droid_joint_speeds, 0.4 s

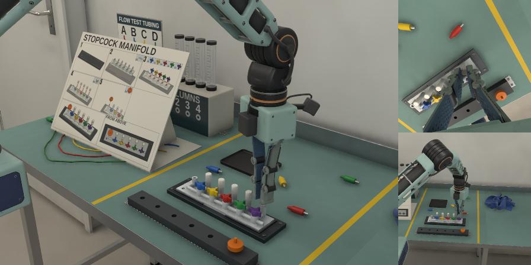R joints 65 49 40 96 -39 50 -167, 449 -322 73, 0 0 -100, -38 -93 0, 12. Torso joints 347. Base. Camera -179 -740 520, 67 62 -40, 68 -73 -1

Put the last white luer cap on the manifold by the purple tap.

[0.01, -0.03, 0.02, -0.01, 0.02, 0.03, -0.02, 1.00, -0.001, 0.000, 0.000, 0.000]
